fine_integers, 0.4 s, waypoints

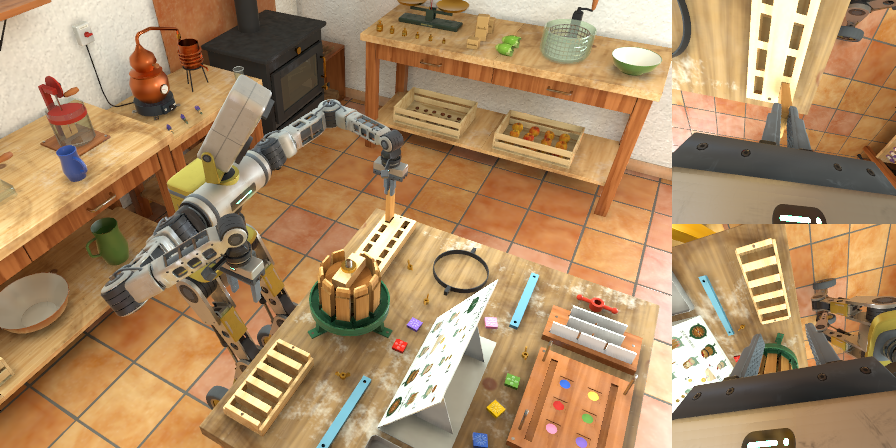R 340 -292 352, 0 0 -100, -100 0 0, 58. L 392 439 183, 1 0 -100, -100 2 -1, 10. Base. Camera 1005 -924 1358, -39 63 -67, 86 50 -3
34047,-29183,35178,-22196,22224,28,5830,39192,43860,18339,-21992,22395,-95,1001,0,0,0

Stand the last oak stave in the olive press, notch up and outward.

34046,-29201,35161,-22195,22222,28,5830,40156,32276,22051,-16655,26634,31,0,-17,-8,-5
